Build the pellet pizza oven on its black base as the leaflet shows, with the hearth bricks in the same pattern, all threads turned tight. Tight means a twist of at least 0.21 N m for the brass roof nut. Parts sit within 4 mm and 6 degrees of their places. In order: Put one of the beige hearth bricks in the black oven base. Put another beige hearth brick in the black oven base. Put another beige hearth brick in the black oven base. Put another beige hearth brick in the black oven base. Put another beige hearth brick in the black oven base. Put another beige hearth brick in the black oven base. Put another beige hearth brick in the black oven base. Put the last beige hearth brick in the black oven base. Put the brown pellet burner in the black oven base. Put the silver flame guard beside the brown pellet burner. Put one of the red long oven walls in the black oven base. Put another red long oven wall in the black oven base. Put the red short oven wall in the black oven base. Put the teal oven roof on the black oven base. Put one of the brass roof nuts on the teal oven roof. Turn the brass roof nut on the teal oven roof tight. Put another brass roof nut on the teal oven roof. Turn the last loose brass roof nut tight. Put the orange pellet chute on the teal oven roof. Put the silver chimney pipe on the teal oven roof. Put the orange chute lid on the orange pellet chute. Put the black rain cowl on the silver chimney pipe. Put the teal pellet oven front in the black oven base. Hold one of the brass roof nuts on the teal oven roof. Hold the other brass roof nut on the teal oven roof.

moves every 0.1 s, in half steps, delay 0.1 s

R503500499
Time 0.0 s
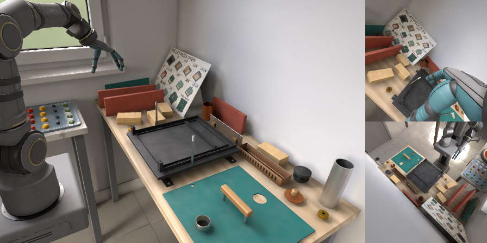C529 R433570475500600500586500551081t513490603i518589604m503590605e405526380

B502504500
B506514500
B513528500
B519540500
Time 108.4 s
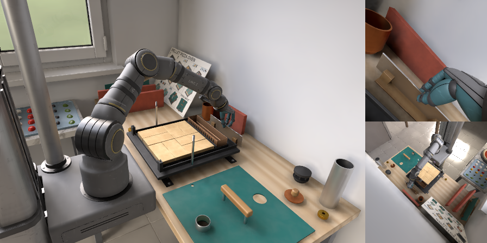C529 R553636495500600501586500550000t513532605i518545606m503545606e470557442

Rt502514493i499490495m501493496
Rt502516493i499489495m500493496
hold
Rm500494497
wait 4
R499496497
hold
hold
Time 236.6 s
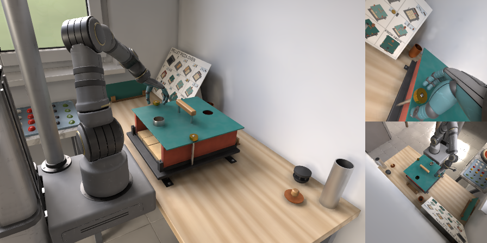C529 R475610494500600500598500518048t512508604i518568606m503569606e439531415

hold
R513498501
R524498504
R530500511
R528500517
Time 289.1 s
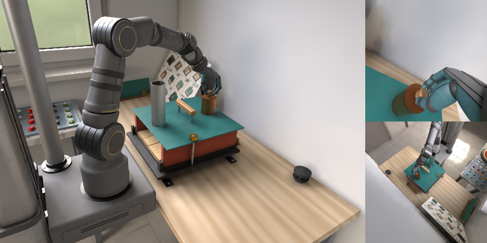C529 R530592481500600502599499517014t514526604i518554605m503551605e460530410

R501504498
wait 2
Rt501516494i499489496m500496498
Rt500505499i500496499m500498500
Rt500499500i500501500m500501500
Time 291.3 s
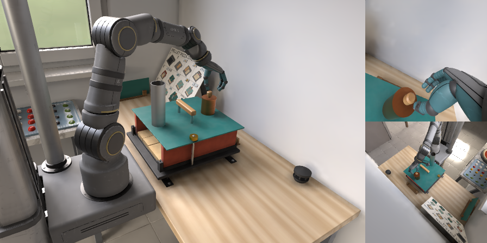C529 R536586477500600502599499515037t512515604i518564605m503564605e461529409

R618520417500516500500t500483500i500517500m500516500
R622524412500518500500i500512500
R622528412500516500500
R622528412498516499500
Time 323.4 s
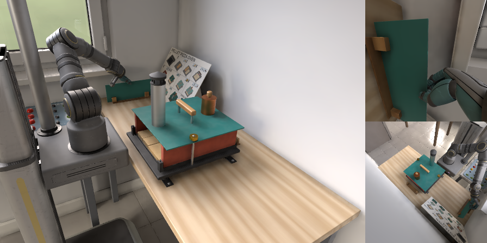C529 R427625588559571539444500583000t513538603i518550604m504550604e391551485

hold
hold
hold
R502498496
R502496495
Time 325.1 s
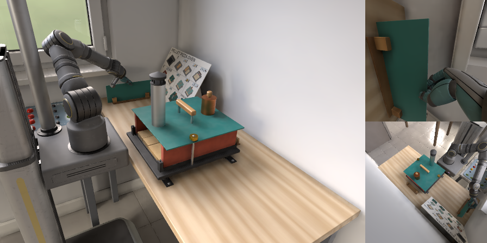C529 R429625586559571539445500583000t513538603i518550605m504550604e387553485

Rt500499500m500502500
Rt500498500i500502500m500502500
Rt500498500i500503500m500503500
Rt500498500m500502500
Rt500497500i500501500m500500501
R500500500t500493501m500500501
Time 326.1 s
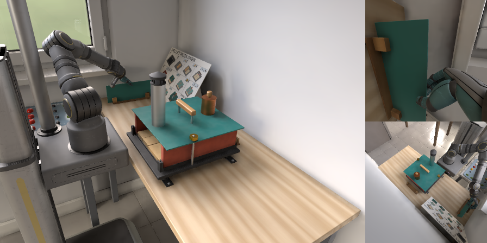C529 R428625586559571539444500583013t513527604i518554605m503553605e387553485

hold
Rt500499500
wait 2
R500498500t500505500i500494500m500495500
hold
Ri500494500m500495500
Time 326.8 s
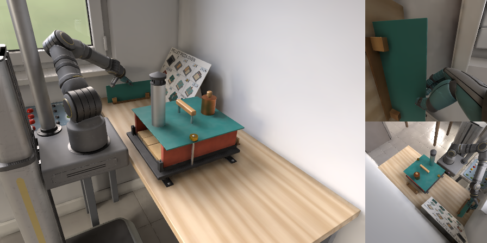C529 R428625587559571539444500583014t513526604i518552606m503553605e388553485

Rt500505500i500493500m500495500
Rt499500500i500494500m500495500
Rt500499500i500495499m500494500
Rt500503499i499496498m500499499
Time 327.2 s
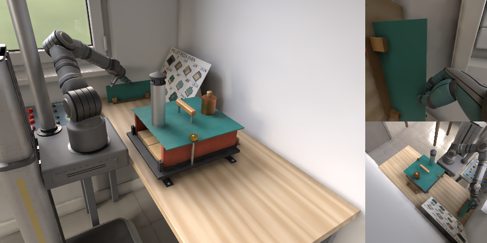C529 R428625587559571539444500583002t513530605i518544606m503545606e388553485

Rt501510497i499494497m500499498
R503500499t501516494i499491496m500498497
Rt501516494i499490496
Rt501514495
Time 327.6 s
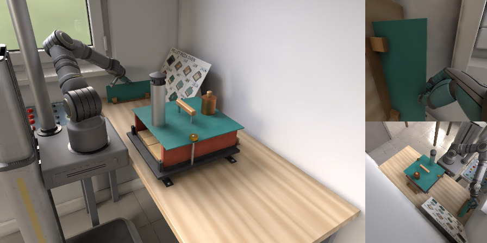C529 R428625587559571539444500583000t513533604i517543605m503544604e388553485

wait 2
R503496499
R503494499
R503492499
R501490498
R501486498
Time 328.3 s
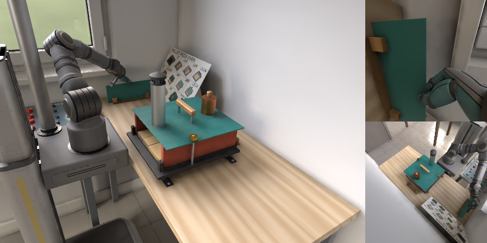C529 R428625587559571539444500583000t513533604i517543606m503544604e388553485

R501484498
R503480499
R503474499
R501472498
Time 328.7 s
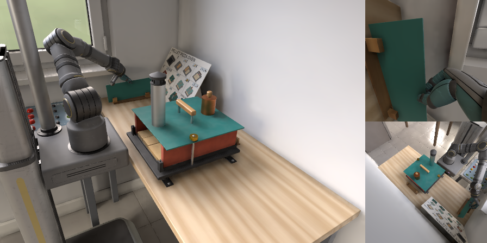C529 R428622587559571539444500583000t513533604i517543605m503544604e389550484

R501470498
R501470498
R503470499
R503474499
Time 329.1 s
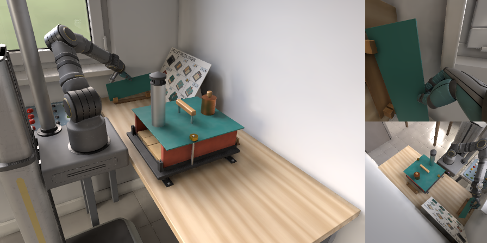C529 R428618587559571539444500583000t513533604i517543605m503544604e391548483

R503478499
R501484498
R501488498
R501492498
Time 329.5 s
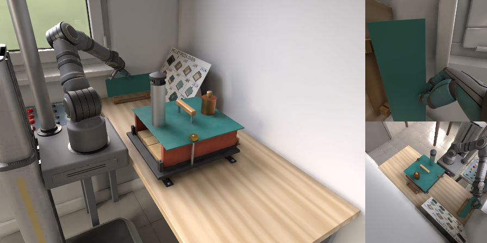C529 R428615587559571539444500583000t513533604i517543605m503545604e394545481

Rt500512495
hold
hold
R501494498
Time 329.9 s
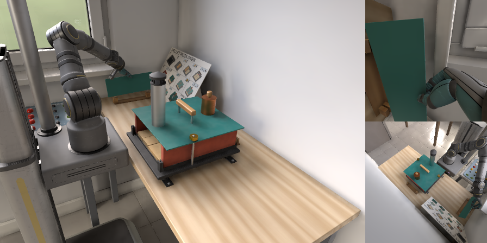C529 R428615587559571539444500583000t512533604i517543605m503545604e395545481

R502492496501498498500
R502484496501496498500
R501478494500494500500
R500468491500492500500
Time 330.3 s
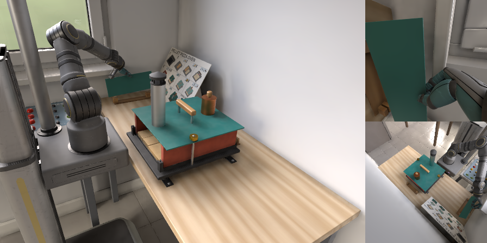C529 R428613587559570540443500582000t512533604i517543605m503545604e395544480

R498460486500488500500
R494450480500482500500
R491440472500476500500
R488436462500470500500
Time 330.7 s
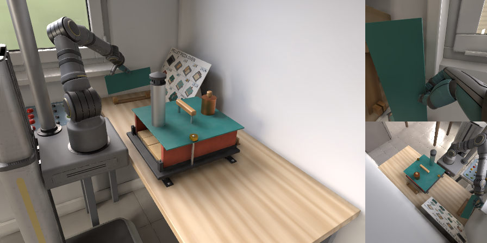C529 R426606585555570545436500577000t512533604i517543605m503545604e399539476

R484436451500466500500
R478440442499462502500e540456435
R473446433499460502500e548458427
R471454423499460502500e557460420
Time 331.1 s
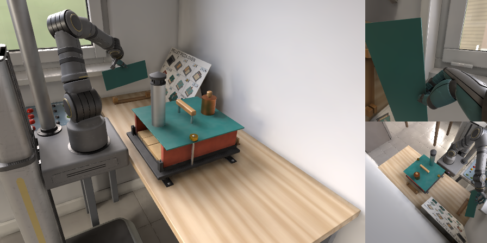C529 R423597577545570555423500563000t512533604i517543605m503545604e406532466

R468464416500460500500
R464474409500458500500
R461482406500458500500
R459490405500458500500
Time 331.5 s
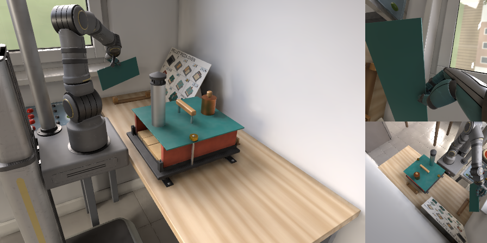C529 R417592564532570564411500545000t512533604i517543605m503545604e418526452

R460494403500458500500t501512496m501496498
R461498406500460500500
R462502409499460502500
R464504414500464500500
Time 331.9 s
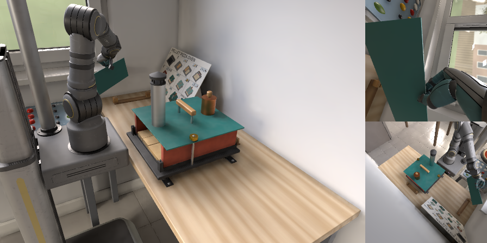C529 R411591551519570569404500527000t512532604i517543605m504545604e429526443

R467504422500466500500
R471504432498470499500
R475506443497474501500
R483506455497480501500
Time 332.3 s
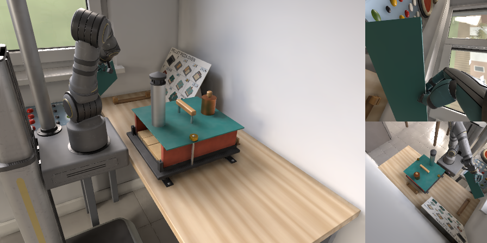C529 R405592539506570571400500509000t512532604i517543605m504545604e437529434

R489504466500486500500
R493502477500490500500
R496502485
hold
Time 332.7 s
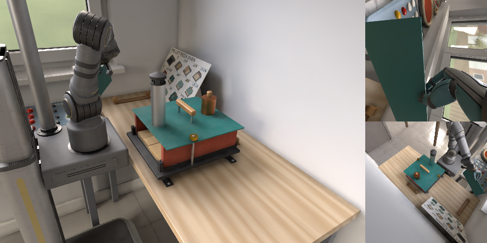C529 R403593534501570571400500501000t512532604i517543605m504545604e439530430

R500500496
hold
hold
hold
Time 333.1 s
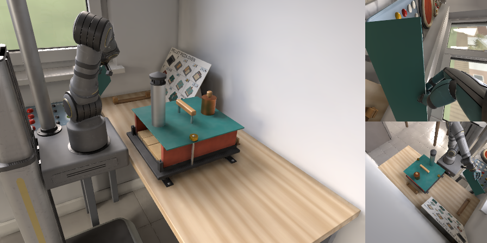C529 R402594533500571571400500500000t512532604i517543605m504545604e440530430

B500498500
B498492500
B496484500
B494475500
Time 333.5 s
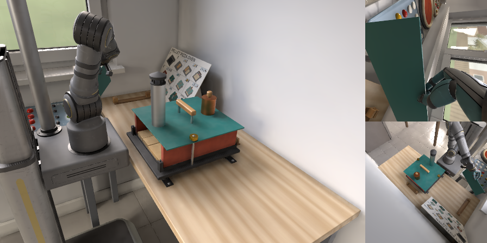C529 R403594532500571571400500500000t512532604i517543605m504545604e440530429

B493467500
Rt502513495m500495497 B491459500
B489451500
B487445500
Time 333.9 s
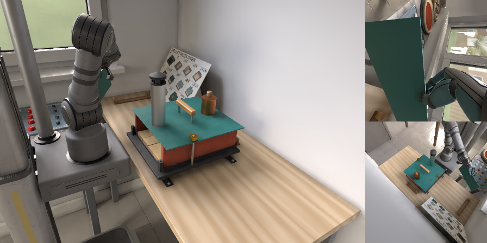C529 R408594514500571571400500500000t512532604i517543605m504544604e446530411

B486440500
B485436500
B485432500
B484430500
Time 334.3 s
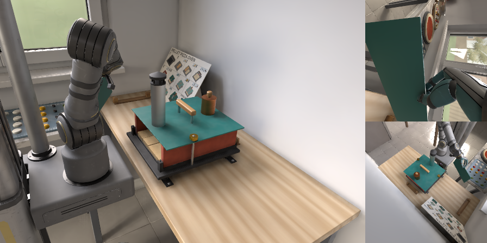C529 R415594492500571571400500500000t512532604i517543605m504544603e452530392

B484428500
B484428500
B484429499
B484431499
